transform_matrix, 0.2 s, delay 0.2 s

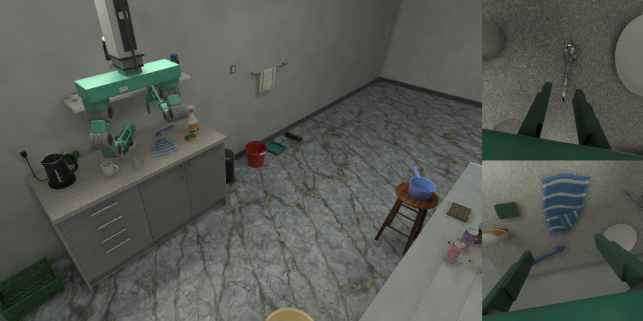R 373 -297 344, 0 0 -100, 0 100 0, 104. L 352 41 84, 27 21 -94, 61 -79 0, 35. Base. Camera -1718 723 1411, 59 -56 -58, -69 -72 -1
right matrix: -1.000 0.000 0.000 0.373 0.000 1.000 -0.001 -0.297 0.000 -0.001 -1.000 0.344; gripper: 0.104
left matrix: 0.742 0.614 0.269 0.352 0.577 -0.789 0.211 0.041 0.342 -0.002 -0.940 0.084; gripper: 0.035
base: 0.000 0.000 0.000

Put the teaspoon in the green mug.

right matrix: -1.000 0.000 0.000 0.373 0.000 1.000 0.000 -0.297 0.000 0.000 -1.000 0.344
left matrix: 0.753 0.596 0.278 0.353 0.560 -0.803 0.203 0.036 0.344 0.003 -0.939 0.040
